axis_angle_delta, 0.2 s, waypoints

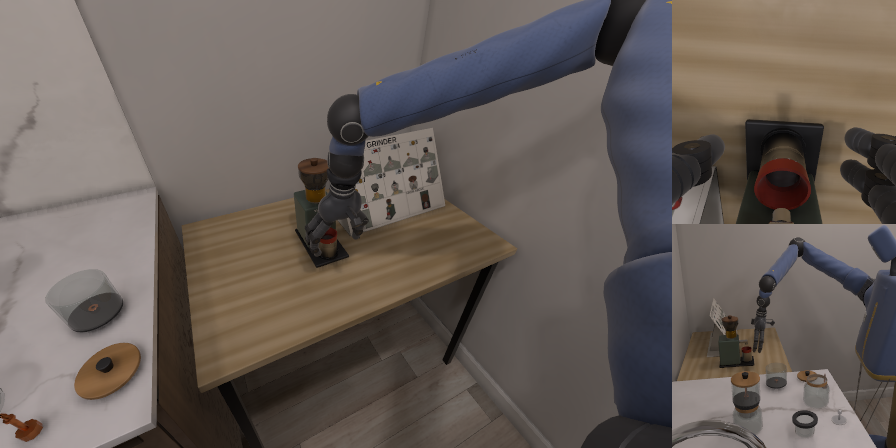R 727 -213 110, 18 3 -98, -14 99 0, 103, tips 0 -64 177, 15 62 178, -15 62 178. Base. Head -17 37. Camera 139 -32 635, 76 -23 -61, -30 -96 0

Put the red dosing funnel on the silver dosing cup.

position: -2.7 -0.4 3.6; rotation: 0.01 1.00 0.00 0.5; gripper: 11.0; thumb: 0.0 -0.3 0.0; index: 0.0 0.4 0.0; middle: 0.0 0.4 0.0
base: 0.0 0.0 0.0
head: 0.1 0.1
